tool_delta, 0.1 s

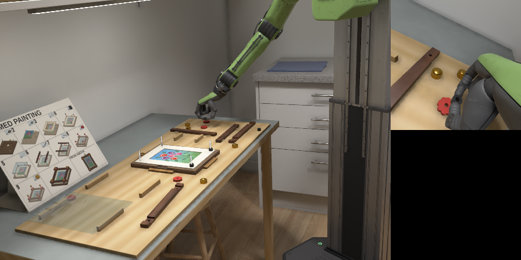R 2 601 2041, -11 98 -17, -89 -2 46, 3, tips 18 33 107, 18 58 109, 7 44 65, -10 42 58. Base. Camera 648, -2 30 95, 100 7 0

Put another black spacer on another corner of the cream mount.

R546507490496500500497t501504498i501495498m500500500r500500500 B500500500
